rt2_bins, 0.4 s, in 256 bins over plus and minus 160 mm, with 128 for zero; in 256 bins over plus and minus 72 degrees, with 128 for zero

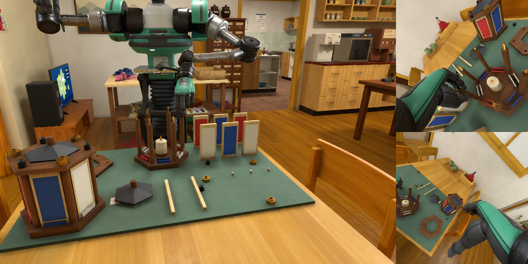R 444 -303 558, 0 1 -100, 94 35 1, 96, tips 15 -12 123, 21 106 124, 4 106 125, -13 107 122, -28 104 102. L 451 117 196, 0 1 -100, -100 6 0, 8, tips 18 -39 124, 22 -62 124, 4 -62 123, -10 -40 66, -21 -39 60. Base. Camera 1429 158 468, -94 2 -34, 3 100 0

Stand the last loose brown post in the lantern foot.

0 128 128 128 128 128 128 0 128 128 128 128 128 128 128 128 128 128 128 128 128 128 128 128 128 121 128 128 128 255 128 128 128 128 128 128 128 128 128 128 128 128 128 128 128 128 128 128
